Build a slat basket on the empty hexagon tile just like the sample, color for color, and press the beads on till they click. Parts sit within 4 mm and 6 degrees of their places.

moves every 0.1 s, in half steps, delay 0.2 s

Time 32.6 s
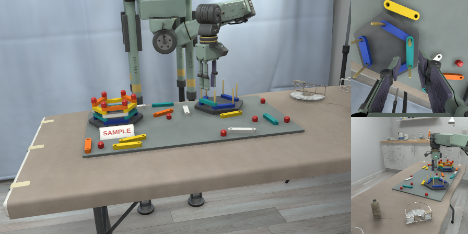C521 R532587564500600500423500436033e571531645

R598504444501522498500
R595508444500524500500
R593526445498524499500
R585546450499522497500
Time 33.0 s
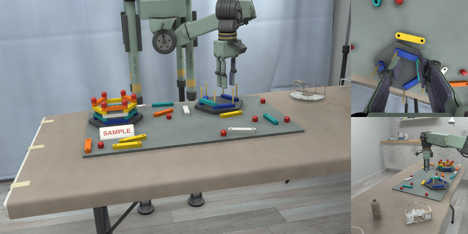C521 R550586552499600501414500448033e572535639

R584560452499522497500
R579562454498522499500
R570556458498520499500
R560548464497518496500
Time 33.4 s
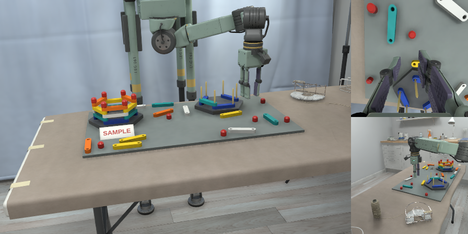C521 R569595542499600501407499463033e572543630

R540532476497512496500
R522518489
R507508495499502497500
R504504497
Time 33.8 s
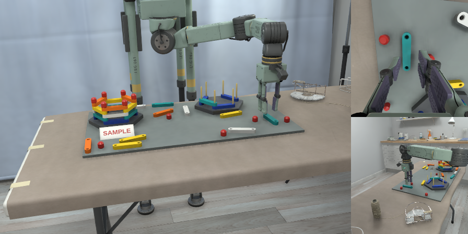C521 R579604535499600500404499474033e571548625

hold
hold
hold
R500508500
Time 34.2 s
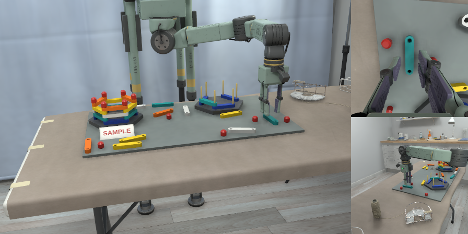C521 R580605535500600500403500474033e571548625

R500518500
R500526500
R500528500500498500467
R500522500
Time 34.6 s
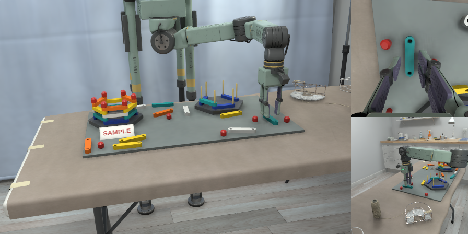C521 R580608535500600500403500474033e572550625

R500514500
hold
hold
R497484501500502500500
